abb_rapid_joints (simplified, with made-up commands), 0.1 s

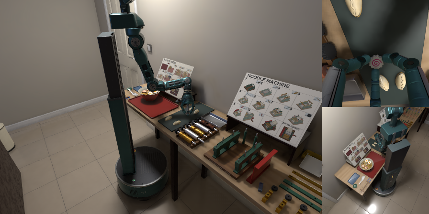R joints 8 10 91 -42 -99 -92, 423 -126 54, 3 -3 -100, 21 98 -2, 29, tips 0 -21 153, 21 12 152, -20 11 152. Torso joints 787. Base. Camera 97 -1342 836, 8 86 -50, 99 -12 -5
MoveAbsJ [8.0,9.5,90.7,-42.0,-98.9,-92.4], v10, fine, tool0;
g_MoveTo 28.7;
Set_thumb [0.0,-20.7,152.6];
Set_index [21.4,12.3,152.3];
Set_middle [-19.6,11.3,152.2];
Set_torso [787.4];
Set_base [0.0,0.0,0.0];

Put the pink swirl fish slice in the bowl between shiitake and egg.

MoveAbsJ [0.1,7.1,94.1,-43.1,-99.2,-90.1], v400, fine, tool0;
g_MoveTo 14.3;
Set_thumb [0.0,-17.4,151.5];
Set_index [17.7,10.5,151.1];
Set_middle [-16.2,9.7,150.4];
